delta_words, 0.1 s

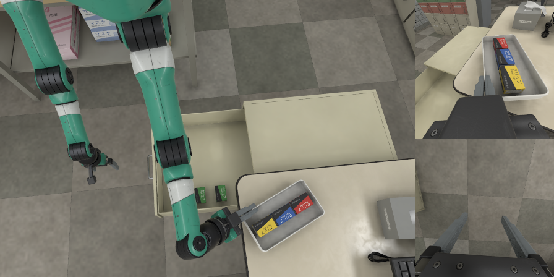R -417 1178 284, 0 100 0, -100 0 -6, 80. L 128 912 95, 70 58 41, 51 0 -86, 3. Base. Camera 1670, -1 94 33, 100 1 0

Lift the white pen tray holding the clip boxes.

R right 0 L up 1 tipright 1 close 2 B500500500
